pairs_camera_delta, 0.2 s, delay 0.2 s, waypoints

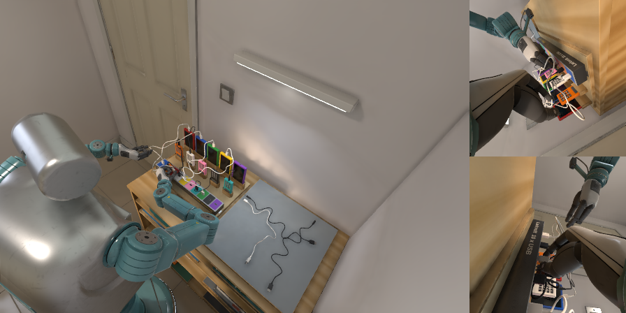R -316 74 1257, 41 -22 88, -73 -66 18, 2, tips 12 36 123, 16 63 126, 7 43 68. L -445 -38 1258, 59 -34 73, -77 -50 39, 11, tips 15 -29 125, 15 -65 125, 7 -43 74. Base. Camera 1843, 9 -70 -71

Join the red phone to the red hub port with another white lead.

R: position x=-1 y=-11 z=-9 rotation rx=-8.5 ry=+6.9 rz=-6.6 grip=+12 thumb thumb_x=+3 thumb_y=-9 thumb_z=+2 index index_x=-1 index_y=+3 index_z=-1 middle middle_x=+0 middle_y=+1 middle_z=+6 | L: position x=+0 y=-1 z=+0 rotation rx=+0.1 ry=-0.4 rz=+0.0 thumb thumb_x=+0 thumb_y=+0 thumb_z=+0 index index_x=+0 index_y=+0 index_z=+0 middle middle_x=+0 middle_y=+0 middle_z=+0
